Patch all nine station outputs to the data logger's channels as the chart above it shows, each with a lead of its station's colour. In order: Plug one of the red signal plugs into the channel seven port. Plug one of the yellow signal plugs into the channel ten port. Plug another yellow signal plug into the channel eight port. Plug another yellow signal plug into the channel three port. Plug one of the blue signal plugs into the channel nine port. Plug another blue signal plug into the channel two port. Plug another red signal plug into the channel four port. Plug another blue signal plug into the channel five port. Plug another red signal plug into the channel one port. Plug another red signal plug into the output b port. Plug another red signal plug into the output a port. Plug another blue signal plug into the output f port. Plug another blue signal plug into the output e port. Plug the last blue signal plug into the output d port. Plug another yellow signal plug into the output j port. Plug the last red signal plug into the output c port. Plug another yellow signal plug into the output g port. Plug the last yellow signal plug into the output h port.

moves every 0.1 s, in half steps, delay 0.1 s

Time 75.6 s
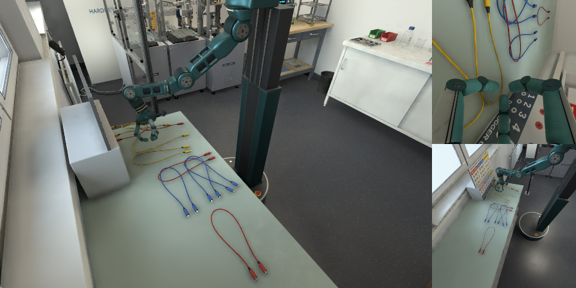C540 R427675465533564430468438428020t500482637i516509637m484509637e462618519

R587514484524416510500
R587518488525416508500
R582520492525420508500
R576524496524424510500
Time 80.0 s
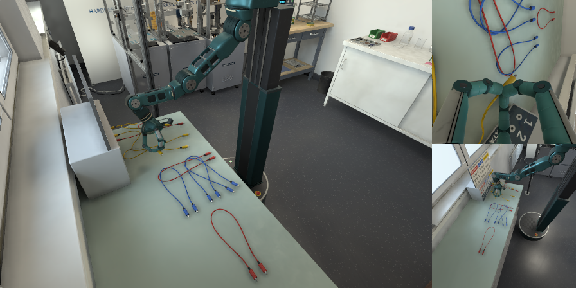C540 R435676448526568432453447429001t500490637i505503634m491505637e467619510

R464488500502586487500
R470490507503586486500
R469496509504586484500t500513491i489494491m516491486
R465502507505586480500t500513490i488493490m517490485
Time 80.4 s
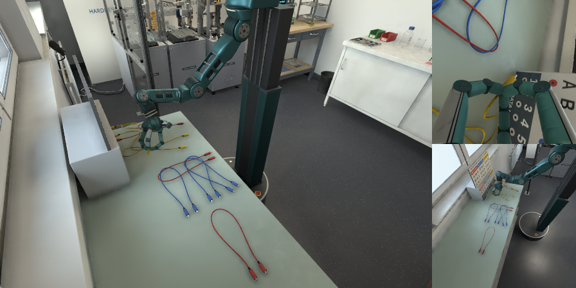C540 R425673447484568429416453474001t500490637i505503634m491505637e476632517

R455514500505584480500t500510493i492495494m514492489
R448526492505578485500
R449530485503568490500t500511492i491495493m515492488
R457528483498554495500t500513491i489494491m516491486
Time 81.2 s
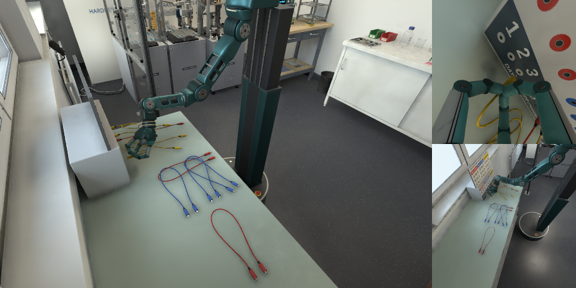C540 R407681445445576467423468555001t500490637i505503634m491505638e479632512

R498500499499500502500t500511492i491495493m514492488
hold
hold
hold
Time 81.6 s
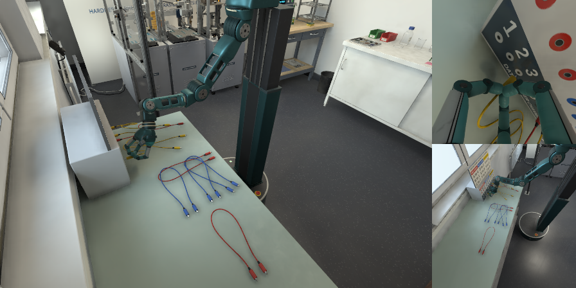C540 R407681445444576468424468556001t500490637i505503634m491505638e479632512

R498502499501500498500
R494502499502502496500
R488502496504504497500
R489500495
R492500494501500498500
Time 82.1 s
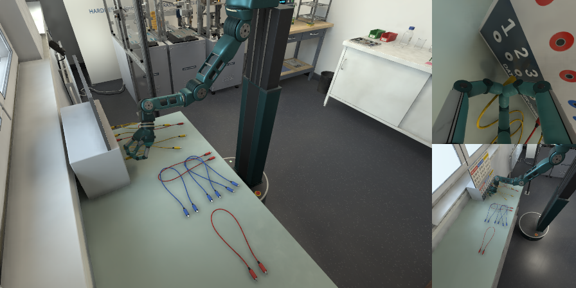C540 R405682445444577470424468557001t500490637i505503634m491505638e477629511

R491498495
R491498495
R489498495t500512491i490494492m516491487
R488496494t500513490i488493490m517490485
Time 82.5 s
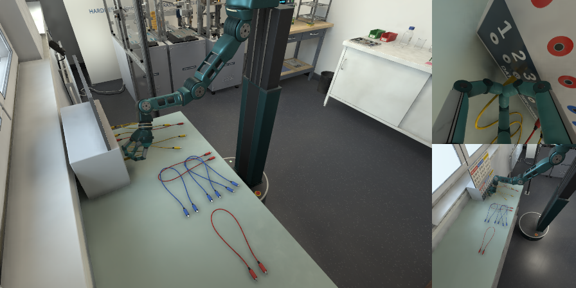C540 R404682444445578470424469557001t500490637i505503634m491505638e475627510

R484494492t500515489i487492489m519489483
R482496491
R480496490
R479494489
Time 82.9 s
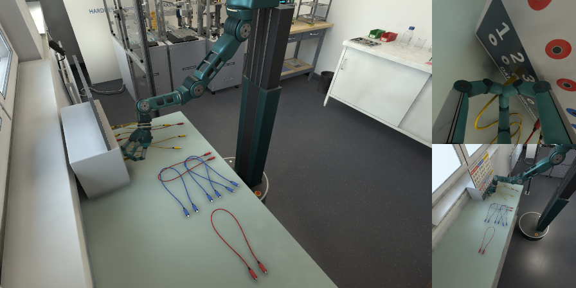C540 R404682443446579470424469556000t500490637i505503634m491505638e474625509

R479496489
R484498492
R488496494
R491496495
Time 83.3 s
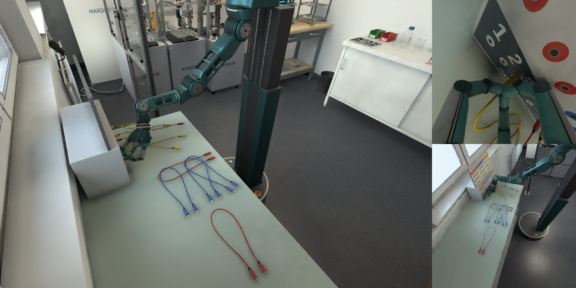C540 R403681443446579470424469557000t500490637i504503634m491505638e473623508

R495496497
R498496499
hold
R498498499t500515488i487492488
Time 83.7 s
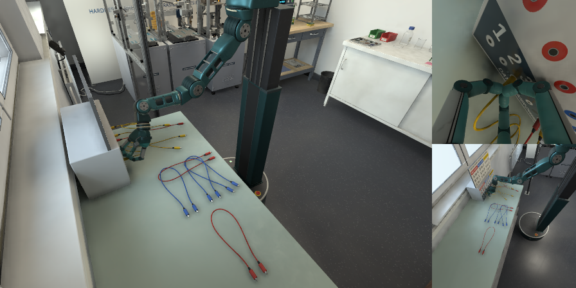C540 R403681443445578470424469557000t500490638i505503634m491505638e474625509

hold
R499498497
hold
R501498498t500512490i489494491m516491485
R504498502t500504495i498499497m507496492
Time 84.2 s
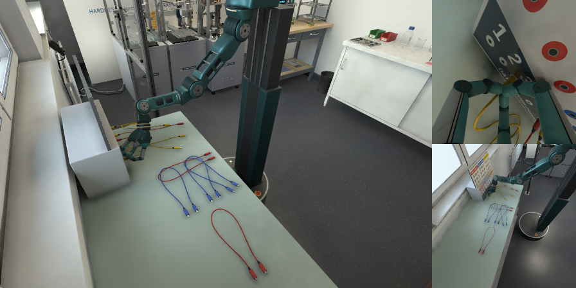C540 R403681443445578470424469557000t500490638i505503634m491505638e474625509

Rt500494498i508505501m496502497
Rt500492499i511506502m493504498
Rt500491500m492505499
Rt500495501m494503501
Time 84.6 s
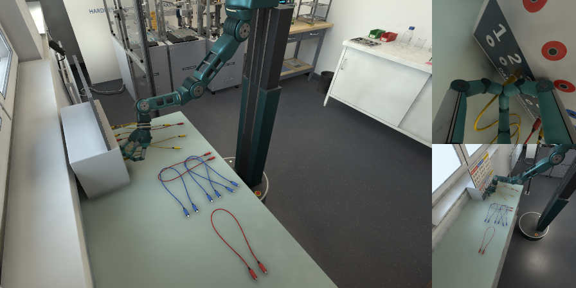C540 R403681443445578470424468557009t500486636i510506634m489506635e475626509

Rm498501501
hold
Rt500501500
R499502502
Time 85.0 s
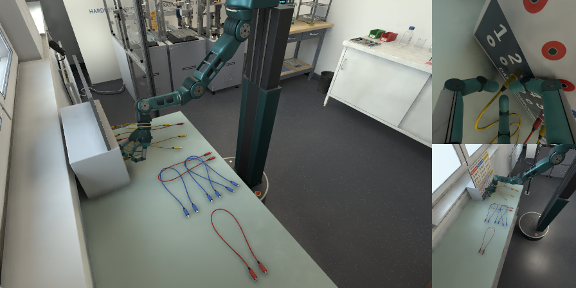C540 R403681443445578470424468557021t500481637i515509636m484509636e475626509

hold
hold
hold
R505496503
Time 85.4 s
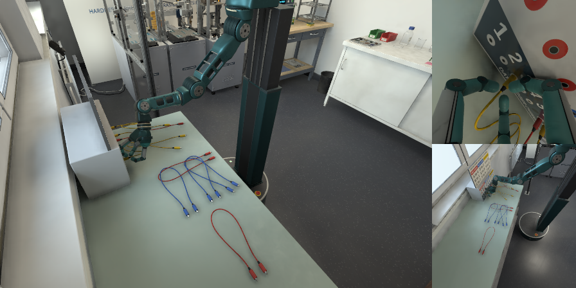C540 R403681443445578470424468557020t500482637i515509636m484509637e475626509

R512492506
R519484512
R525474513500498500500
R540472509501484498500
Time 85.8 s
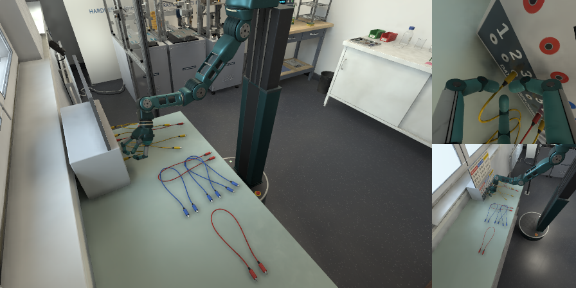C540 R406678445445578470424469557020t500482637i515509636m484509637e477629511

R559476503504466497500
R582482488504450497500
R605492470503442499500
R617500456501440498500
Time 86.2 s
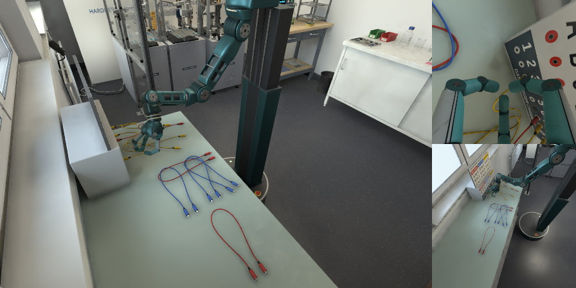C540 R421673443457579457411469532020t500482637i515509636m484509637e482634513

R618504445501440498500
R618506441501440498500
R616508440501442498500
R614510439501444498500
